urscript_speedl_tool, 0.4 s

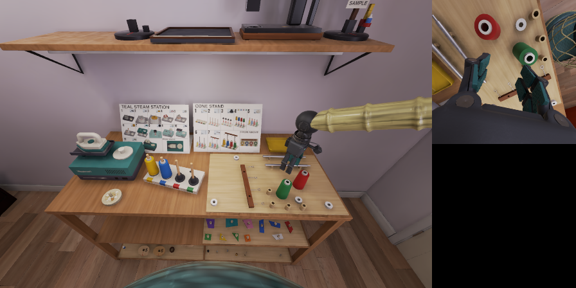R 342 577 514, -1 100 -1, -72 -1 -69, 64. Base. Camera 743, 0 66 75, 100 0 0

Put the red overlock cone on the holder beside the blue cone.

speedl(in_tool([0.135, -0.123, 0.022, 0.00, -0.03, 0.00]), a=5)
rq_move(110)
set_base([0.000, 0.000, 0.000])
